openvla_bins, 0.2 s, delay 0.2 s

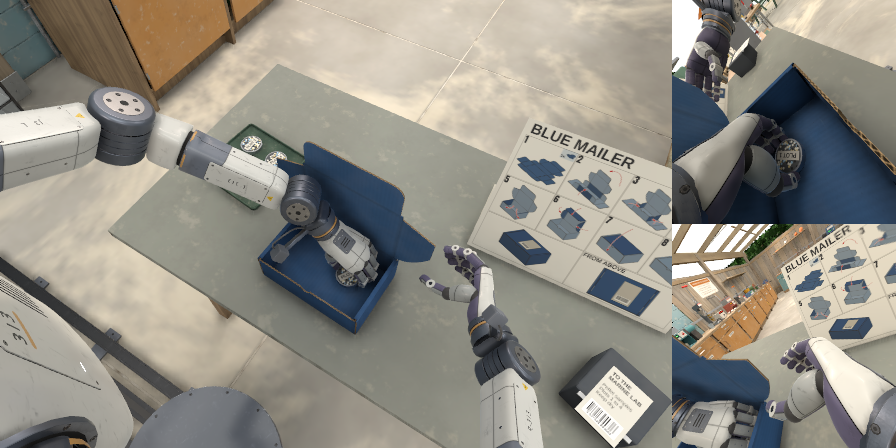R 192 78 815, -68 -34 65, 68 -63 37, 60, tips 15 9 124, 21 84 125, 4 84 125, -13 85 121, -27 87 109. L 27 104 938, 6 45 89, -84 -47 29, 48, tips 15 -16 124, 21 -80 125, 4 -78 125, -12 -74 121, -27 -75 109. Base. Camera 1656, -1 -52 -86

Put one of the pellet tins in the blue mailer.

128 128 128 128 128 128 158 128 128 128 128 128 128 128 128 128 128 128 128 128 128 128 128 129 129 129 127 129 140 128 135 128 128 123 128 128 124 128 128 125 128 128 125 128 128 128 128
